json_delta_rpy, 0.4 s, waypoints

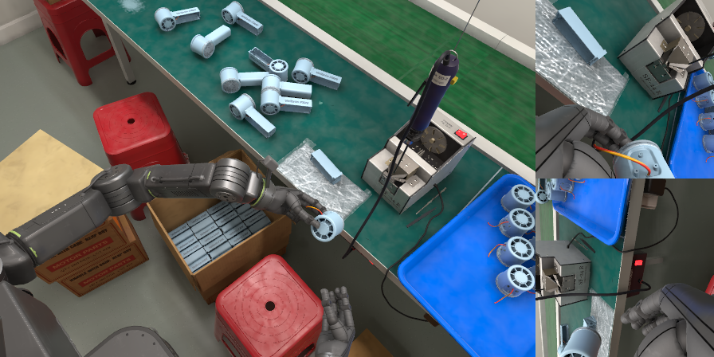R 534 -238 123, 55 81 21, 56 -16 -82, 70, tips 13 -2 104, 17 79 107, 3 82 105, -10 82 102, -24 84 88. L 629 -111 114, 14 -98 -15, -71 -21 68, 47, tips 13 -9 105, 20 -69 106, 5 -69 105, -8 -34 48, -18 -34 44. Camera 299 -307 870, 36 38 -85, 73 -68 0

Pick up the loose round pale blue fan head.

{"right": {"position": {"x": 23.1, "y": 34.3, "z": -5.7}, "rotation": {"roll": 1.6, "pitch": 1.0, "yaw": 1.0}, "grip": 0.88, "thumb": {"thumb_x": 0.1, "thumb_y": -0.7, "thumb_z": -0.2}, "index": {"index_x": 0.0, "index_y": 4.9, "index_z": -2.0}, "middle": {"middle_x": 0.0, "middle_y": -0.2, "middle_z": 0.0}, "ring": {"ring_x": -0.1, "ring_y": -0.5, "ring_z": 0.0}, "little": {"little_x": 0.0, "little_y": -2.0, "little_z": 1.0}}, "left": {"position": {"x": -45.8, "y": -19.3, "z": 11.4}, "rotation": {"roll": -11.6, "pitch": 15.9, "yaw": -4.2}, "grip": 0.40, "thumb": {"thumb_x": 1.8, "thumb_y": -24.1, "thumb_z": -4.1}, "index": {"index_x": -1.0, "index_y": 12.4, "index_z": -1.3}, "middle": {"middle_x": -0.2, "middle_y": 12.4, "middle_z": -2.3}, "ring": {"ring_x": -0.1, "ring_y": -0.1, "ring_z": -0.3}, "little": {"little_x": 0.3, "little_y": 0.0, "little_z": 0.0}}}
